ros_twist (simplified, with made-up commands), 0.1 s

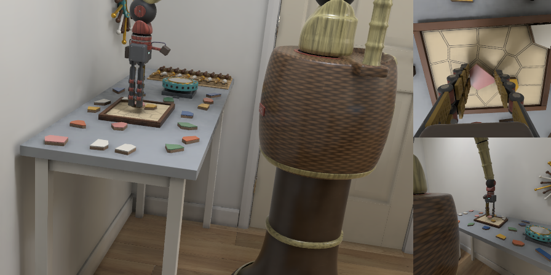R 577 -148 55, 0 0 -100, -26 -96 0, 42. Base. Camera 601 1467 457, -15 -94 -30, -99 13 10

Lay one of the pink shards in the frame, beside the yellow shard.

twist: {linear: {x: 0.003, y: 0.001, z: -0.025}, angular: {x: 0.00, y: 0.00, z: 0.00}}
gripper: {position: 0.040}
cmd_vel: {linear: {x: 0.000, y: 0.000}, angular: {z: 0.00}}
